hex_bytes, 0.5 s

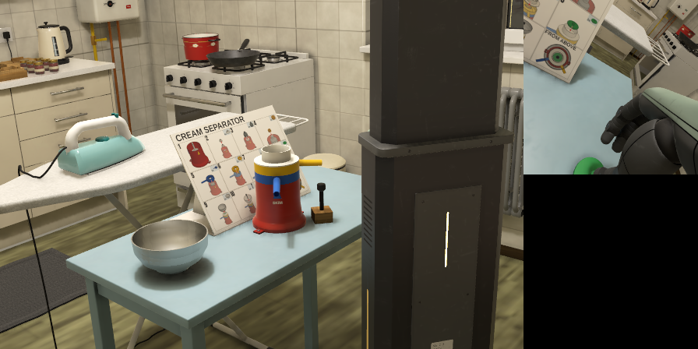R 326 624 1882, -1 100 -1, -55 0 84, 32, tips 19 30 149, 31 82 150, 8 81 150, -14 48 80. Base. Camera 723, -2 32 95, 100 5 0

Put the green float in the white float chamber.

7387F286880780380DB82800800800800800800800800800800800800800800800
